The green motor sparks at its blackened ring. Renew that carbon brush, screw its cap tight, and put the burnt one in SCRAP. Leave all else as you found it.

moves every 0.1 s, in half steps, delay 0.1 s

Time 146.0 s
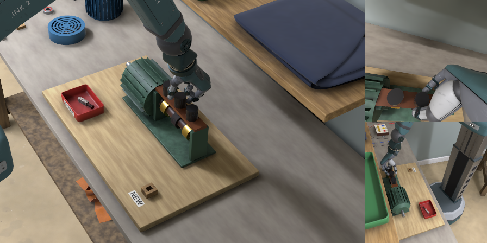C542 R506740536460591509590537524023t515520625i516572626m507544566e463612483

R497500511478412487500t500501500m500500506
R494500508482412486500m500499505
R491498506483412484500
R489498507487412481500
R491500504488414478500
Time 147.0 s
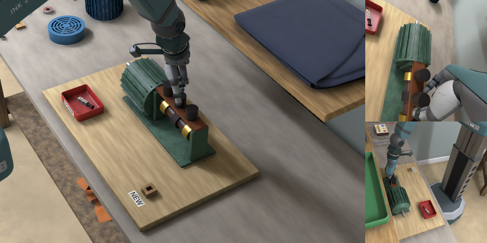C542 R505739536515591461514537592022t515521625i515573626m507543574e459613487

R500500500500504500500t500506500i500493500
R500500500501506502500
R502500499501508502500t500506500i500493500
R502500499501510504500t501505499i501494499
R504500499502522508500t501514496i502486496m500500498
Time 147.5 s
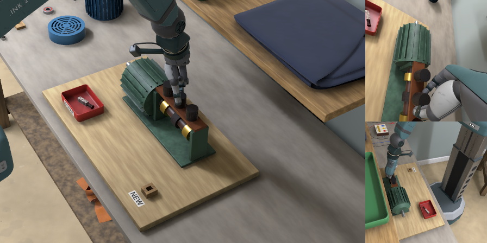C542 R505739537512591460518537591017t515524625i515569626m507543574e459613487

R506500498503538512500t502522493i503478492m500500497
R508500498506560517500t502525492i503476491m500500497
R509498496509578520500i504476492m500500497
R511498493513586519500t502525492m500500497
R508498492515586517500m500500497
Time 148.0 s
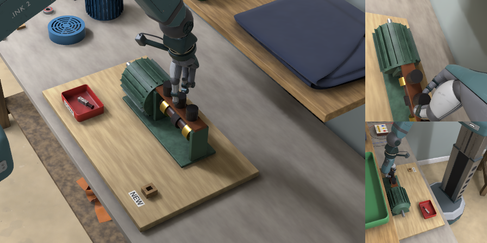C542 R505740537480593469557537574014t515526624i516567625m507543570e461615486

R506498490516586514500m500500497
R505500488520586513500
R503500487525584510500t504524492m500500497
R499500488527580509500
R497500488527566508500
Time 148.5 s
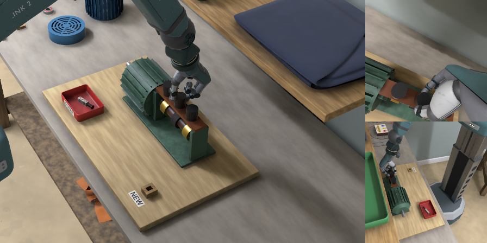C542 R505740536461591514591536519013t514527624i517567626m507543565e463611482

R497500490522548505500t505523492m500501498
R498500494511524503500
R499498496502508501500
R498498499
hold
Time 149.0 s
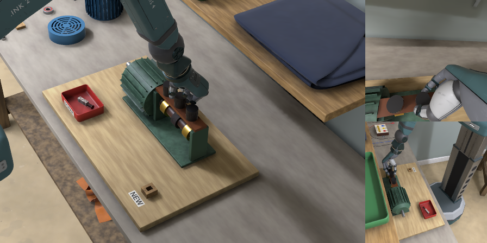C542 R506740535467587537593537496014t515526624i518566626m507544563e463609482

Rt503519495i501482494m500501500
R498498501498496501500t501506499i500494499m500501500
R498498501494490502500t500499500i500501500m500499500
R499498504488478501500t500497500i500503500m500499500
R500498506481462499500t499496500i500504500
R499498511474440496500
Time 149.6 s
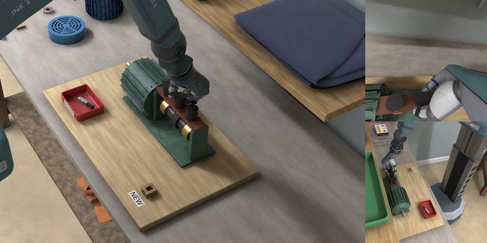C542 R506740535463589528593537505019t515523625i518569626m507544563e463610482

R497498513471424493500m500500501
R497500513475414490500i499501500m500499505
R497500511478412487500i498501500m500499507
R494500508482412486500m500499507
R492498508483412484500m499500506
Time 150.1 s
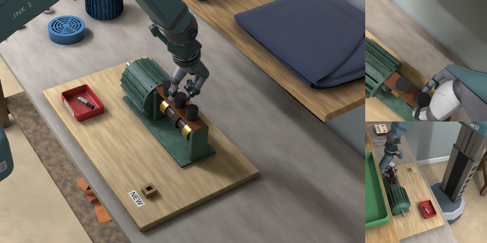C542 R505740536470593479571537560022t515520625i516572626m507543569e462615485

R491500506487412481500
R491500504488416478500m500501503
R490500503493430481500
R494500500496450485500
R498500499498474492500
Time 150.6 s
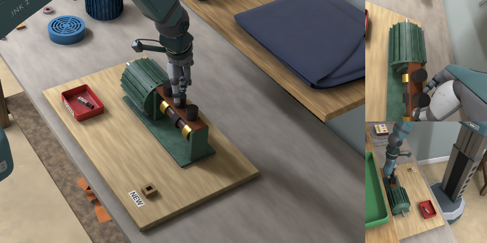C542 R505740537510591460520537591022t515520625i516572626m507543574e459613487

R498500499499492498500
hold
hold
R500500500501504502500t500506500i499493500
R502500499501506502500
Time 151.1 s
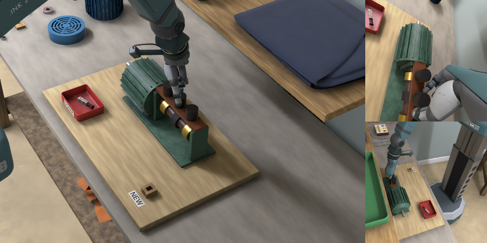C542 R505740537515591461515537592022t515521625i516572626m507544574e459613487

R502500499501508502500t500506500i500493500
R502500499501510504500t501504499i501493498
R504500499502522508500t501513496i502485495m500500498
R506500498503538512500t502522493i503477492m500500497
R508500498506560517500t502524492i504476491m500500497
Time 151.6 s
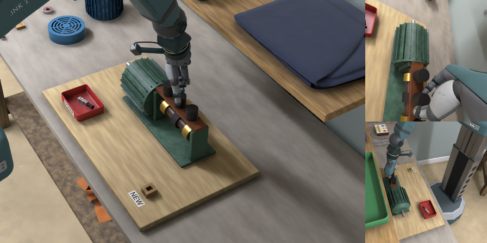C542 R505740537505592460526537589015t515525624i515566625m507544573e459614487

R509498496509578520500m500500497
R509498494513586519500i504477492m500500497
R508498492515586517500m500500497
R506498490517586516500t504523493m500500497
R505500488520588513500
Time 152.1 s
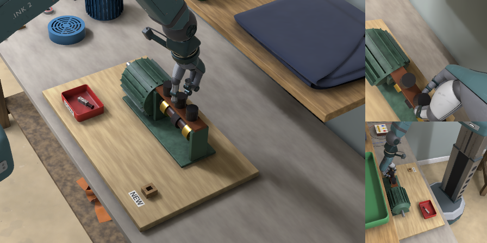C542 R505740536467593483575537555014t514526624i516566625m507544568e462614484

R503500487526586512500m500500497
R498500486527580509500
R497500488526564506500m500500497
R496500491522546505500
R497500495511526503500
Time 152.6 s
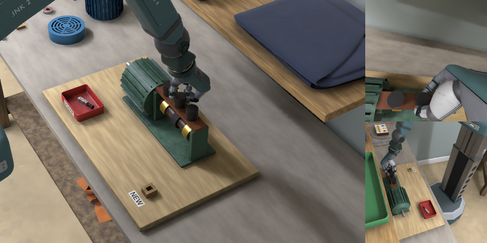C542 R506740536465588531593537502014t515525624i516566625m507544564e463610482

Rm500501499
hold
hold
R496498501498496501500t501512497i501488497
R496498501496492501500t499500500i500500501m500499500
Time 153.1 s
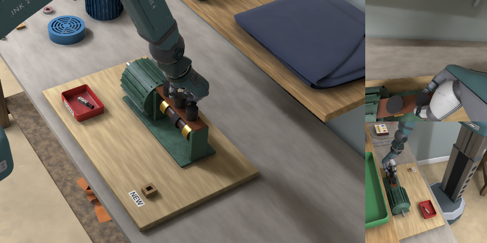C542 R506740535466587536593537497015t515525624i516566625m507545563e463609482

R497498503488478501500t500498500i500502500
R498498507481462499500t500496500i500504500
R499498511474440496500
R499500513471422493500t500497500
R497500513473414491500i500501500
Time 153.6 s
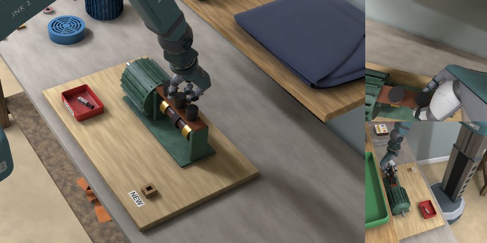C542 R506740536460592503588537530022t515521624i515571626m507544563e463612483

R495498512479414489500t500499500
R494498508482412486500i500501500m500500504
R492498508483412484500t500501500m500500506
R491500506487412481500m500500506
R491502504490414478500i500501500m499500506
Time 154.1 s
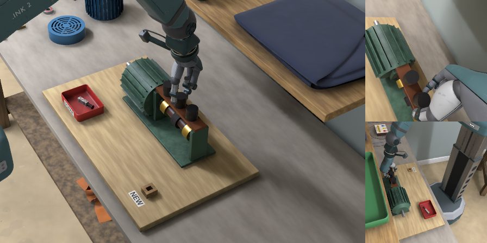C542 R505740536489592463545537581022t515520624i515572626m507544569e461615486

R490500503493430481500m499500505
R494500500494450485500
R498500499498474492500m500500502
hold
R498500501500500500500
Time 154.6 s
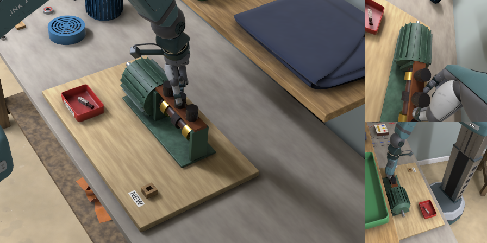C542 R505740537515591461514537592022t515521624i515573626m506543574e459613487

hold
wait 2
R502500499500502500500t501505500i500494500
R502500499501506502500
R500500500501508504500t500505500i499493499
R502500499501510504500t500501500i500497499
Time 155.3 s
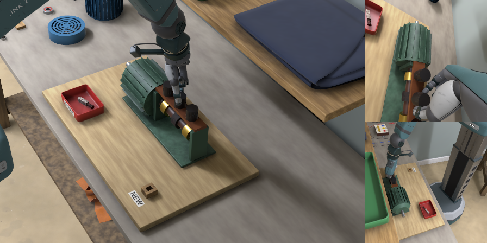C542 R505740537513591460517537591018t515524625i515569626m506543574e459613487

R504500499502522508500t501509498i501489497m500500499
R506500498503538512500t502518495i503481494m500500497
R508498498506560517500t502524493i503476492
R509498496511578520500t502516496i502484496m500500497
R509498494513586519500t502509498i502490498m500500497
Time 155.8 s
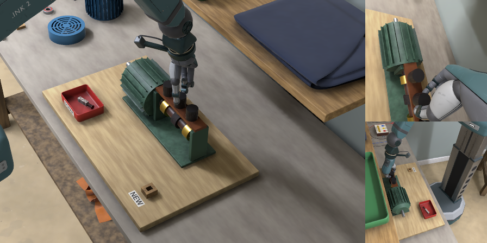C542 R505740537485593466551537578015t515525624i515567625m506543571e461615486

R508498492515586517500m500500497
R506500490518586514500t502510497i502488497m500500497
R503500489520586513500t502513497i502486496m500500497
R501500487526586512500t502510498i501488497m500500497
R499500488529582509500t502513497i501486496m500500497
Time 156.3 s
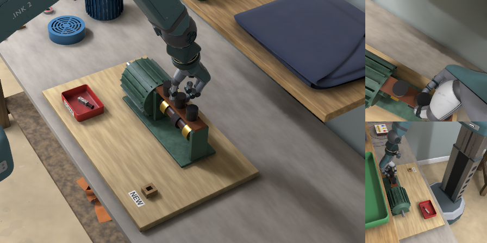C542 R506740536460591509590537525015t514525624i516567625m506544566e463612483

R497500488526564506500t503515496i502484495
R497500490521546503500t503517495i502482494m500501498
R497500495513524501500t504520494i503480493
R498498499504508501500t504522494i503478493m500501499
R498498499
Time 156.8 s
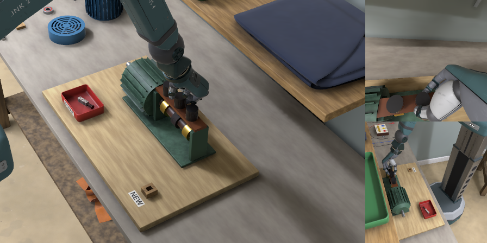C542 R506740535467587537593537497015t514525624i516566625m506545563e463609482

Rt504522493
Rt503517495i502484495
R498498501498496501500t501506499i501494499
R499498502494492502500t500499500i500501500
R499498504488480501500t500497500i500503500
R500498506481464499500t500497500i500503500
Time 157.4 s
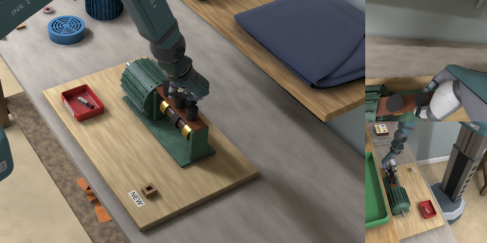C542 R506740535464588531593537502018t514523624i516569625m506545563e463610482

R499498511474442496500
R499500513471422493500
R497500511475414490500
R494498510478412487500i500501500m500499502
R494498510482412486500m500499506
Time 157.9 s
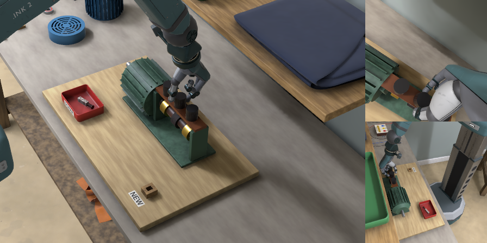C542 R505740536467593483575537554021t514522624i516571625m506545563e462614485

R492500508483412484500
R491500506487412481500i499501500m500500505
R490500503488416478500m500500504
R490500503493430481500m500500504
R492500500496450485500
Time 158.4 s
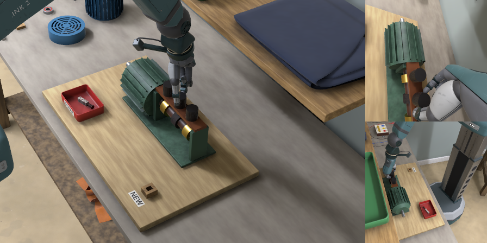C542 R505740537507591460524537590022t514521624i515572625m506543571e459614487

R498500499498474492500t501500500m500500502
Rm500500502
R500500500500500500500
hold
Rt500505500i500495500
R500500500501504502500
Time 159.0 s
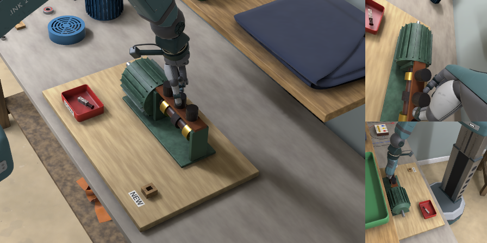C542 R505740536515591461515537592020t515522624i515572626m506543574e459613487

R502500499501506502500i500494500
R502500499501508502500t500501500i500498500
R502500499501512504500t500509498i501491498m500500499
R504500499502526508500t501518495i502482494m500500497
R506500500504542514500t502524493i503477492
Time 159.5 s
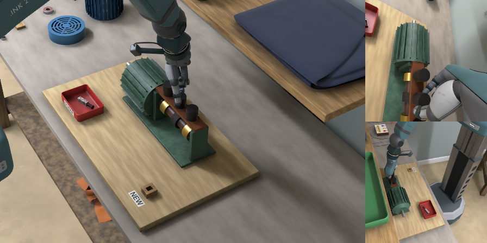C542 R505740537507592460524537590015t515525624i515567625m506543573e459614487

R510500497507566519500m500500497
R511498495511586520500t503524493i504478493m500500497
R511498493515594519500m500500497
R508500490517592518500m500500497
R506500490516576512500
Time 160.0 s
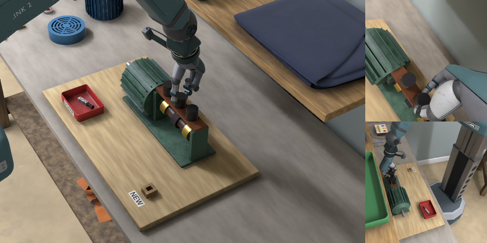C542 R505740536467593483575537555014t515526624i516567625m507544568e462614485

R502500493513554509500m500500497
R501500496505530505500
Rm500500497
hold
hold
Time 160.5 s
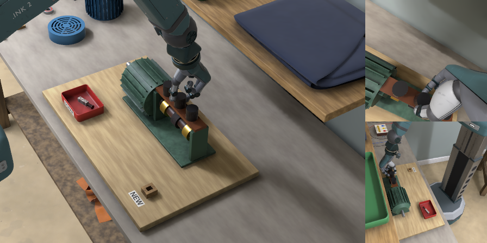C542 R506740536461592498586537536014t514526624i516567625m507544564e463613484

R499500498500498500500t502512497i501488497
R498500499499492498500t499500500i500499500m500500501
R498500501498480494500t500498500i500502500
R497500503497466488500t500496500i500504500
R493500504497448480500
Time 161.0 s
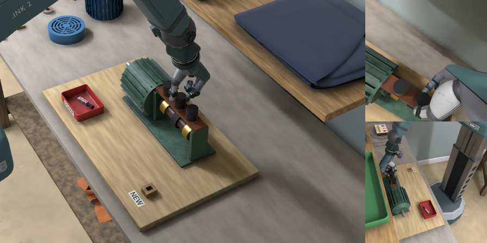C542 R506740536466594492581534548018t514523625i516570625m507544565e462613484

R491500504497434472500
R491500504497428466500t500498500m500500504
R490500503496430462500i499501500m500500506
R490502501497432457500t501499500m500500506
R489502499499436455500t501500500m500500505
